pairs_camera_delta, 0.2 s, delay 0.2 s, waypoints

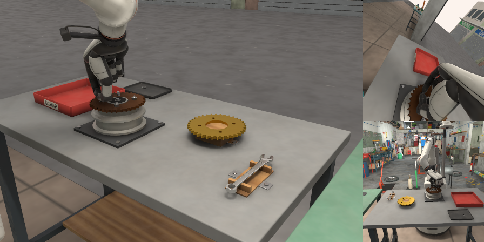R -215 -56 971, 2 92 39, -46 -34 82, 0, tips 25 52 154, 26 80 156, 9 64 89, -14 60 80, -31 59 72. Base. Camera 409, -1 -92 -39

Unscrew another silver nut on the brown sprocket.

rotation rx=-0.1 ry=-0.1 rz=+0.7 grip=+1 thumb thumb_x=+0 thumb_y=+0 thumb_z=+0 index index_x=+0 index_y=+0 index_z=+0 middle middle_x=+0 middle_y=+0 middle_z=+0 ring ring_x=+0 ring_y=+0 ring_z=+0 little little_x=+1 little_y=-1 little_z=+1 | base forward=+0 left=+0 turn_left=+0.0
